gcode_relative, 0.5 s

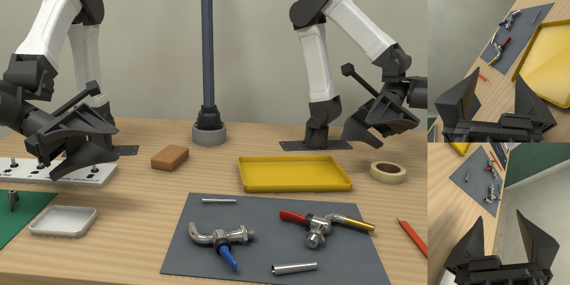R 370 -202 145, 43 84 -32, 40 14 90, 69. L 285 299 131, 71 -58 -41, -64 -29 -71, 75. Camera 1008 -64 404, -92 7 -38, 8 100 0

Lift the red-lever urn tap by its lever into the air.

T1 G91 G1 X19.3 Y54.4 Z-8.3 A-13.4 B-11.8 C12.0 S66.0
T2 G91 G1 X6.5 Y-15.5 Z5.6 A14.5 B-4.8 C-13.2 S75.0
